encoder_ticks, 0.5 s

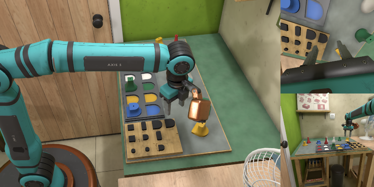R joints 0 1 95 1 84 57, 670 -1 111, 0 1 -100, 84 54 0, 58. Base. Camera 520 -623 823, 3 70 -71, 100 -8 -4
2052,2062,3132,2054,3000,2698,58,0,0,2048

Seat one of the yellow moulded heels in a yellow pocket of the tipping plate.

2091,2165,3032,2050,2991,2437,58,0,0,2048
